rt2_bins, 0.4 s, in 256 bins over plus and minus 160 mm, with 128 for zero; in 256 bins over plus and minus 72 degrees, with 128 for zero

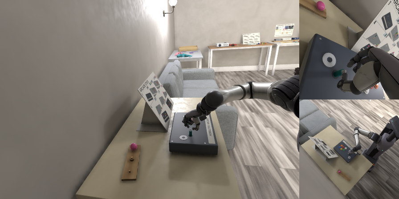R 379 -331 99, 3 -1 -100, 71 -71 3, 9, tips 14 23 91, 15 52 92, 5 36 62, -8 34 55. Base. Camera 542 379 553, 3 -93 -37, -100 0 -9

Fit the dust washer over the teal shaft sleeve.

0 128 128 128 128 128 128 254 128 130 128 128 123 128 128 128 128 128 128 128 128 128 128
